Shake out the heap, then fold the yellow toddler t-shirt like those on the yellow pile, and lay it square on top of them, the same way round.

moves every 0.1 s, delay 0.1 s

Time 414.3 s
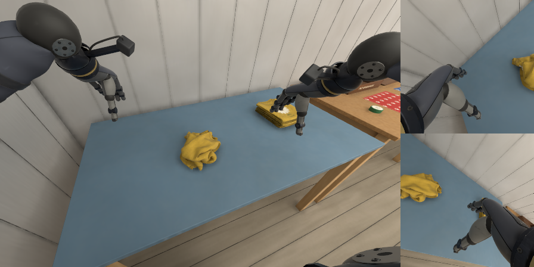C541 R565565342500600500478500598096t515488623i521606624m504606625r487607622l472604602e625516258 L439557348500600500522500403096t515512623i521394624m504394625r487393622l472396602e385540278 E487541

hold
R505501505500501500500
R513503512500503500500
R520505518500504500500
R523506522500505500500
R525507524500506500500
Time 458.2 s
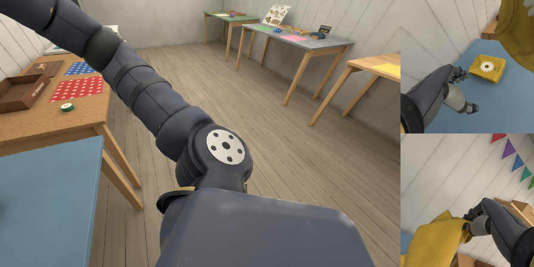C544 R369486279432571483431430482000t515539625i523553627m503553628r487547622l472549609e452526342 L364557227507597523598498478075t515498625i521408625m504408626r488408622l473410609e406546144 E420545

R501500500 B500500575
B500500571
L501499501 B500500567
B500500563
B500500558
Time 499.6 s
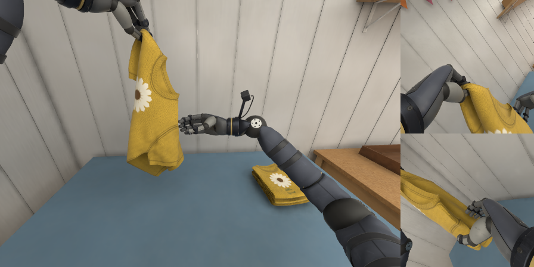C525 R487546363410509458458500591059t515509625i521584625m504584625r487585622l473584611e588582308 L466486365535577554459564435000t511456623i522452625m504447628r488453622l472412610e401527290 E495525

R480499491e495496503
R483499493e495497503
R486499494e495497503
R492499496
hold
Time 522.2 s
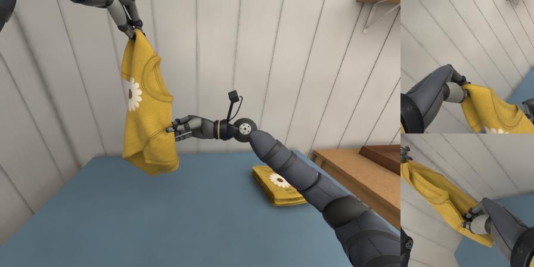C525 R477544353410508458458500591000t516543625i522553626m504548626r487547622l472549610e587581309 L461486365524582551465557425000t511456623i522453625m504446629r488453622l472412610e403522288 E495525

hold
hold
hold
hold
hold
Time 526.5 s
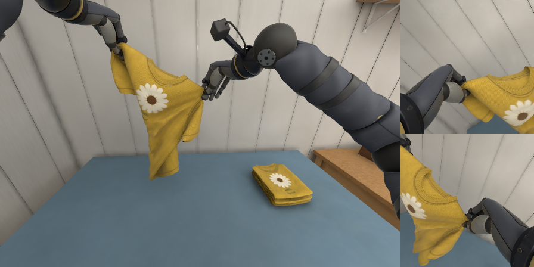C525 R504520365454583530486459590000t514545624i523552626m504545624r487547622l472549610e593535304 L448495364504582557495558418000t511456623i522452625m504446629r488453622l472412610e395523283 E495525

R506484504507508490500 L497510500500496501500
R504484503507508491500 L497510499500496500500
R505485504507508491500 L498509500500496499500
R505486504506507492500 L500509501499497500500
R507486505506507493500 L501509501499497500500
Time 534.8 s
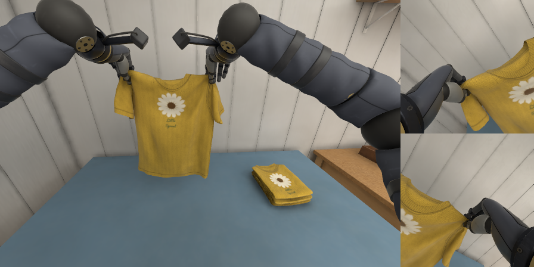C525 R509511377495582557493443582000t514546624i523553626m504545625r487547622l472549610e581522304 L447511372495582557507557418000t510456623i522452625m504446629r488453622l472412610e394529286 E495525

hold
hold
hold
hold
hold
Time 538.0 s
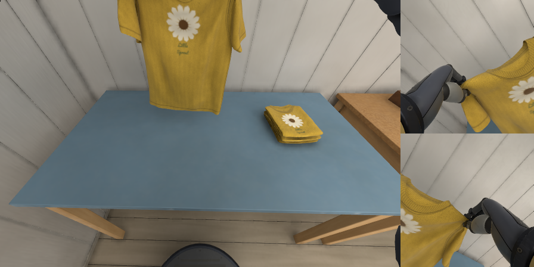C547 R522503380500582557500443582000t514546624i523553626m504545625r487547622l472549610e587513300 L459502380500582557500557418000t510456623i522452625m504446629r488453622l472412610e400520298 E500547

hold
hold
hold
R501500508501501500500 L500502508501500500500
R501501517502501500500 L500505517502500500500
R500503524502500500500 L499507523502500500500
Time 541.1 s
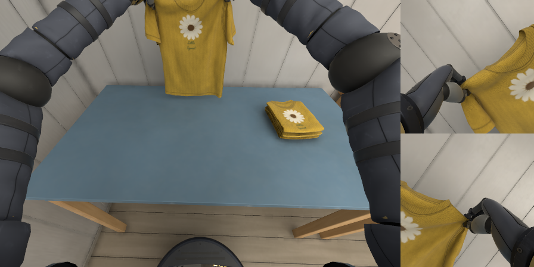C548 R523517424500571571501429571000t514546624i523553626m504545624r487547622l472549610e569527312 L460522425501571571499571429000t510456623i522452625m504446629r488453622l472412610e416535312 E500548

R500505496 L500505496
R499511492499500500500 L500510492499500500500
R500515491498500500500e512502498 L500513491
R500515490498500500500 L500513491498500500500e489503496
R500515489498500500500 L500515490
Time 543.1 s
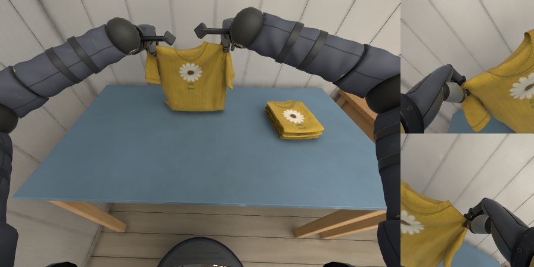C548 R523549394500584555501445584000t514546624i523553626m504545625r487547622l472549610e592537307 L460553397500583555500555417000t510456623i522452625m504446629r488453622l472412610e396546303 E500548

R500521479495500500500 L501519480495500500500
R500521479495500500500e508502496 L500520480495500500500
R500521479495500500500 L500521480495500500500
R500520478496500500500 L500520480495500500500
R500521478495500500500 L500520480495500500500
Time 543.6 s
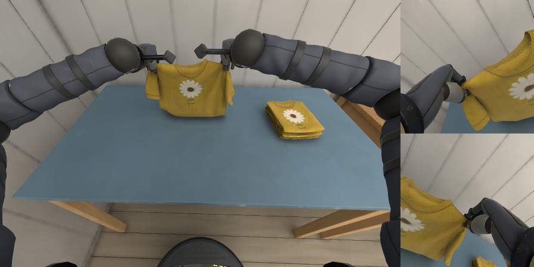C548 R523560383501588547501453588000t514546624i523553626m504545625r487547622l472549610e596539305 L460564386500588548500548412000t510456623i522452625m504446629r488453622l472412610e391550300 E500548

R500521479495500500500 L501521480495500500500
R500521479495500500500 L500520480495500500500e493502494
R500522478495500500500 L500521480495500500500
R500522478495500500500 L500520480495500500500
R501521479495500499500 L500520480495500500500
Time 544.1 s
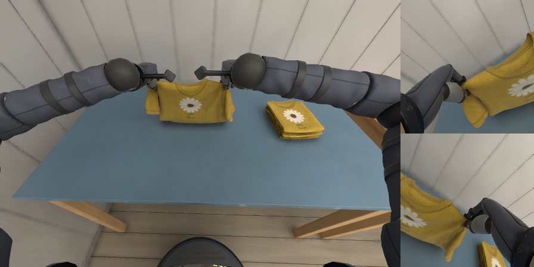C548 R522572370500592540501460592000t514546624i523553626m504545625r487547622l472549610e600544304 L460576375501592540500540408000t510456623i522452625m504446629r488453622l472412610e387553297 E500548

R500521479495500500500e504504498 L500520480495500500500
R500521479495500500500 L501521480495500500500
R500521479495500500500 L500520480495500500500
R500521480495500500500 L500519480495500500500
R500520481495500500500 L500519481495500500500
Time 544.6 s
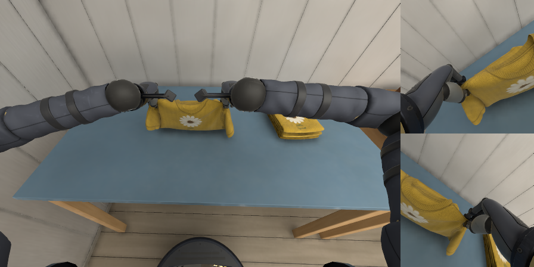C548 R523584359500595531501469595000t514546624i523553626m504545625r487547622l472549610e602548303 L460588364501595532500532405000t510456623i522452625m504446629r488453622l472412610e384557294 E500548

R500520480495500500500 L500519481495500500500
R500520481494500500500 L500519482494500500500
R500520481494500500500 L501518482494500500500
R500520482495500499500e501505500 L501518482495500500500e498504497
R500519482495500499500e500504500 L500518483495500500500e498502497
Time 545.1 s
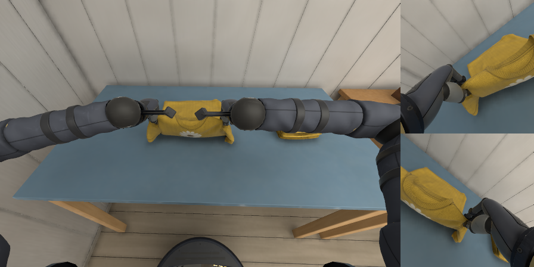C548 R522596348500598522501478598000t514546624i523553626m504545625r487547622l472549610e603553302 L460598353501597523500523403000t510456623i522452625m504446629r488453622l472412610e382560291 E500548

R499517482495500500500 L500517483495500500500
R500517482495500500500 L500516483495500500500
R501517483495500500500 L500515483495500500500
R500516484496500500500 L500514484495501500500
R500514484496499500500 L500513484495501500500
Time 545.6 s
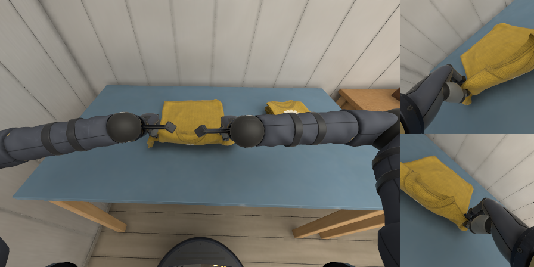C548 R522605338501599513501487599000t514547624i523553626m504545625r487547622l472549610e603557302 L460607344501599514500514401000t510456623i522452625m504446629r488453622l472412610e381563289 E500548

R500513483496498500500 L500512484496502500500
R500513484496498500500 L500511484496502501500
R500512485496497500500 L501510484496502501500
R500512485496497500500e503502498 L501510485496503500500
R500511486496498500500 L500509486496503500500
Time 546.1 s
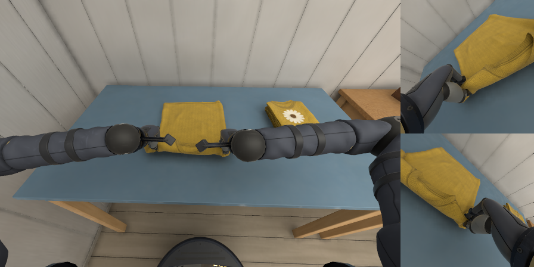C548 R522613329500600506498494600000t514547624i523553626m504545625r487547622l472549610e604561300 L460614335500600506496506400000t510455622i522452625m504446629r488453622l472412610e380565287 E500548

R500509486496498500500 L500508486496502500500
R500508488497498500500 L500507488497502500500
R500505492 L500504493
R500502497
hold
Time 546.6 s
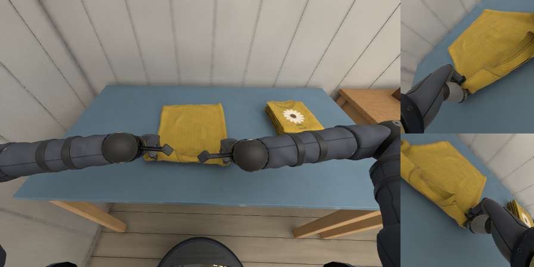C548 R522618322500600501494499600000t514547624i523553626m504545625r487547622l472549610e605563300 L460618328500600501492501400000t510455622i522453625m504446629r488453622l472412610e378566285 E500548

L500500500
hold
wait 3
R500500500 L500500500e500496501
L500501500e500494501
R500501500e499496500 Le500495500
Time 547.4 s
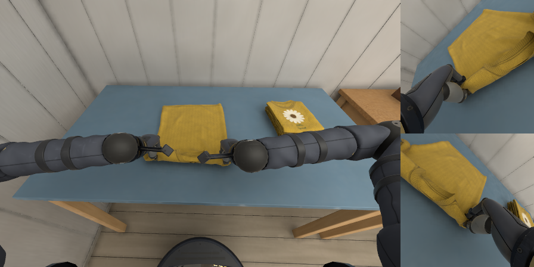C548 R522618322500600501494499600000t514547624i523553626m504545625r487547622l472549610e605563300 L460618328500600501492501400000t510455622i522453625m504446629r488453622l472412610e378566285 E500548

Re499494500 Le501495499
Re499493499 Le501493499
Re499493499 Le501491499
Re499493498 Le501491499
Re499492498 Le502491498
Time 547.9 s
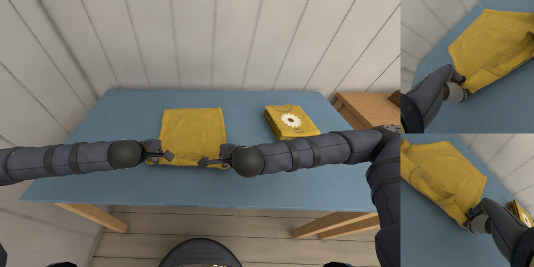C548 R522625322500600500494500600000t514547624i523553626m504545625r487547622l472549610e604567299 L460625328500600500492500400000t510455622i522453625m504446629r488453622l472412610e378569285 E500548

Re498491498 Le502489498
Re499492498 Le502490499
Re499494499 L500499500e501492499
R500499499e499495499 Le501494500
hold
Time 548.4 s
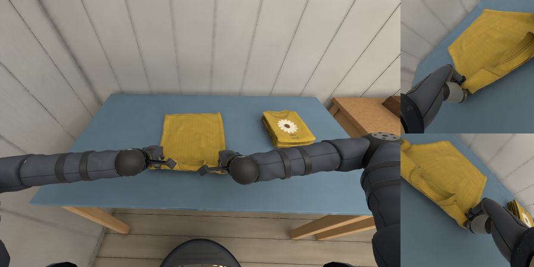C548 R522634322500600500494500600000t514547624i523553626m504545625r487547622l472549610e604572298 L460634328500600501492501400000t510455622i522453625m504446629r488453622l472412610e379573284 E500548

hold
hold
hold
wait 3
R501500498502499500500 L500500497502500500500
R501501495505498500500 L499501493505501499500
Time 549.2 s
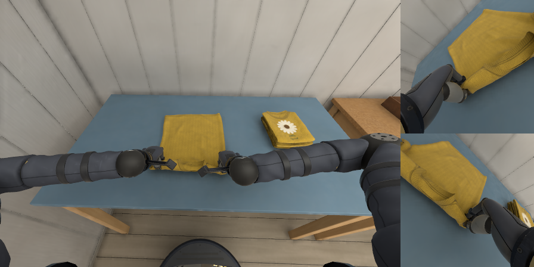C548 R522635322500600500494500600000t514547624i523553626m504545625r487547622l472549610e604572298 L460635328500600501492501400000t510455622i522453625m504446629r488453622l472412610e379573284 E500548

R501501492507498501500 L499502491507502499500
R500501490508498501500 L499501490509502499500
R500502490509497501500 L499501489509503499500
R501502490510497501500 L499502488509503499500
R501502489510497501500 L499502488510503499500
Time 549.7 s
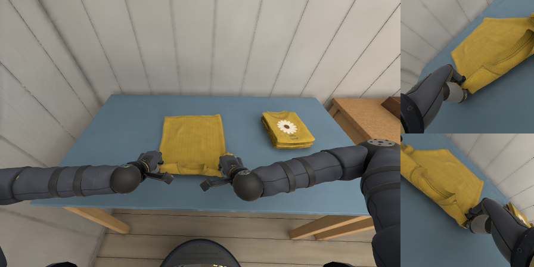C548 R522635319499599514490486599000t514547624i523553626m504545625r487547622l472549610e605575296 L459635324502599514489514402000t510455622i522453625m504446629r488453622l472412610e377575279 E500548

R501502489510497501500 L499502488510502499500
R501502490509497501500e501507495 L499502489510502499500
R501502491509498501500e501507496 L499502490509502499500
R501502492508498501500e501507496 L499501491507502499500
R500502493506498501500 L499501493506502499500
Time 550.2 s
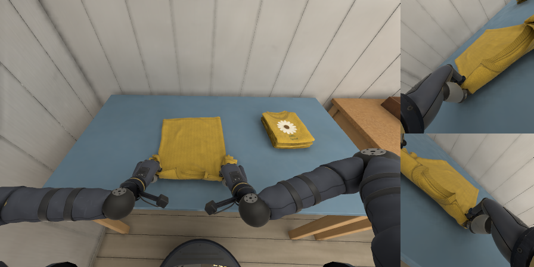C548 R523637314496595531486469594000t514547624i523553626m504545625r487547622l472549610e606581293 L459637319505595531485532406000t510455622i522453625m504446629r488453622l472412610e374579272 E500548

R500501496503499501500 L500501496
hold
hold
hold
hold
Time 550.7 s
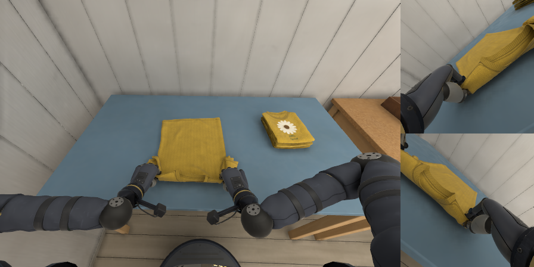C548 R523637312494593536484463592000t514547624i523553626m504545625r487547622l472549610e606583292 L459637317507593536484537409000t510455622i522453625m504446629r488453622l472412610e373580269 E500548

hold
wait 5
Rt506530483i496481491m500496496r500504501l499504500 Lt509472485i497515492m501514492r499496500
Rt503505495i498498497m500510500r500511501l498512501 Lt506495497i499497499m500499496r499490501l500506501
Rt501482500i499514500m499522501r500520500l499518501 Lt505516502i500483502m500487497r498481500l501513500
Rt502476501i499515499m500521501r500515500l500518500 Lt505521502i500481501m501486497r499479501l502516499
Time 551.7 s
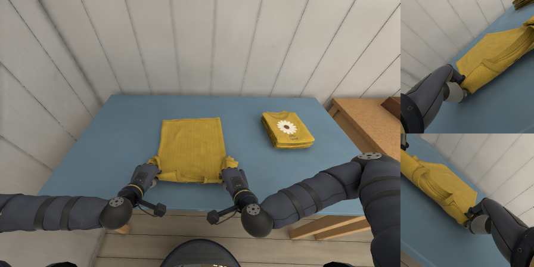C548 R523637312494593536484463592000t514548622i523555626m504549624r487554622l471556610e606583292 L459637317507593536484537408000t510455622i522450625m503443628r487447622l472416611e373580269 E500548

Rt502472502i497515498m500515501r501508499l501511499 Lt506524503i499479500m501486498r499488499l501508499
Rt500487501i498507499m501507500r500506500l501506499 Lt502512501i499490499m500494500r501495499l499500499
Rt500497500i499502500 Lt500503500i499497500m500499500r501498499l499500499
Rt499501501i500499501r500504500
hold
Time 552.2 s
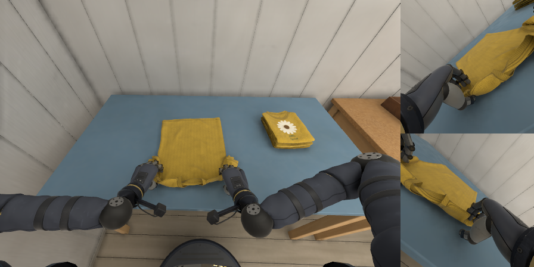C548 R523637312494593536484463592031t515523624i521571625m504569625r487569622l472572609e606582292 L459637317507593536484537409032t516476624i521430625m504430625r487431621l472428609e373580269 E500548

Ri500499500
hold
Lt499500500
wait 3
R501496501498496499500 L500496501498504501500t500500501
R501492502495492498500 L499491501495508502500
R501489503494490498500 L498489502493510503500
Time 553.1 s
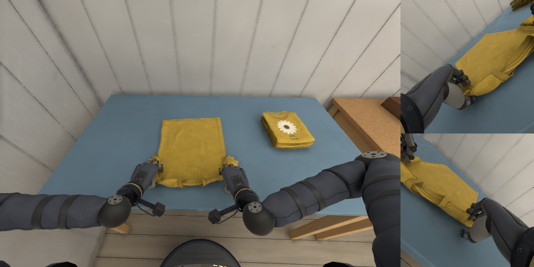C548 R523636312494594534480466592030t515524625i521570625m504569625r488570622l472572609e607581292 L459636317507594534480535408031t515476625i521430626m504430625r487430621l472428609e373579269 E500548

R501487504493490497500 L499488502492511503500
R502486505491489497500 L498486503492512503500t500500499
R503486506491487497500 L496485503491513503500
R504485508492486497500e516463493 L495485504491514503500
R506484509492485497500e514462491 L494485504492514503500
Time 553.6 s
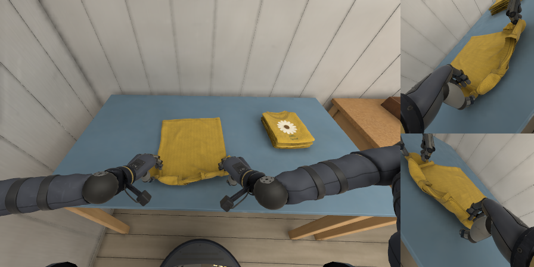C548 R524629314493598518459481589030t515524625i521570625m504570625r488570622l472572609e615566290 L457629318507598517458519411030t515476624i521430626m504430625r487430621l472428609e368567267 E500548

R511484510494485496500 L489485506494515503500
R516484511496485497500 L483484508496516503500
R522484513497484497500i500499500 L477484510497516503500
R527485515497484497500 L471485512497515503500
R530486517497485498500e514479474 L467486515497515503500
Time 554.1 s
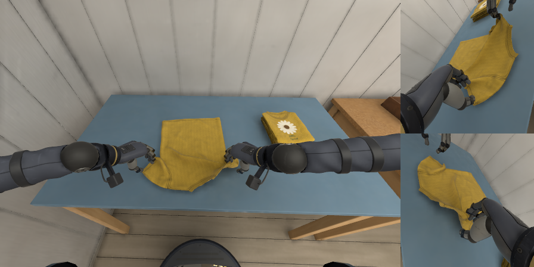C548 R533621320497600507434492575030t515524625i521570625m504570625r488570622l472572609e623548281 L448621322504600507433508426031t515476624i521430626m504430625r487430621l472428609e364556261 E500548

R532486518497486498500e514490474 L465487516497515502500
R533487518497487497500e512498478 L465488515497514502500
R532488517498487498500e508504483 L466488514498513502500
R530490515498488498500e507508487 L468489513498511502500e499497500
R526491512498490498500 L472491512498510502500e500496503
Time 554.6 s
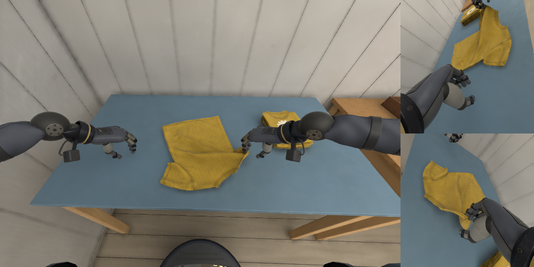C548 R550613330499600503418498557030t515524625i521569625m504570625r488570622l472572609e630542269 L429613330501600502417502445031t515476624i521430626m504430625r487430621l472428609e362552255 E500548

R515495507498494499500 L484495508499506501500e500497504
R505499502 L495499502e499500501
Le500500500
hold
R500500500
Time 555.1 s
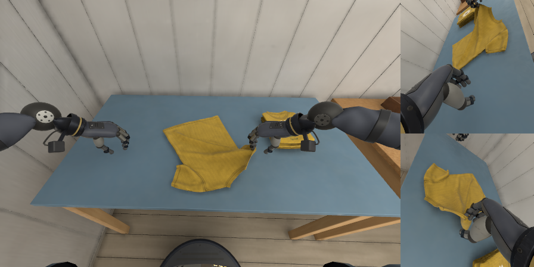C548 R556612332500600500414500550030t515524625i521569625m504570625r488570622l472572609e631544266 L423612333500600501413500451031t515476624i521430626m504430625r487430621l472428609e363552255 E500548

hold
hold
hold
L513501496500501500500i500501500r500501500l500501500
L526502491500502500500t501495499i500504499m500501499
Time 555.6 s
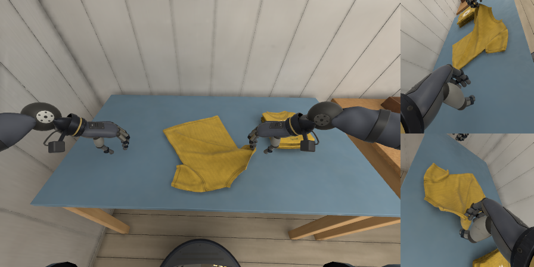C548 R556612332500600500414500550030t515524625i521569625m504570625r488570622l472572609e631544266 L424612333500600501413500451031t515476624i521430626m504430625r487430621l472428609e363552255 E500548

L535503489500503500500t500499500i500501500m500501500
L538504488500503500500t501495499i500503499m500501500
Re500501500 L540506487500503500500t501490498i500505499m500503500e506497519
L540508487500503500500t500501501i500499500m500501500
L540510487500504500500
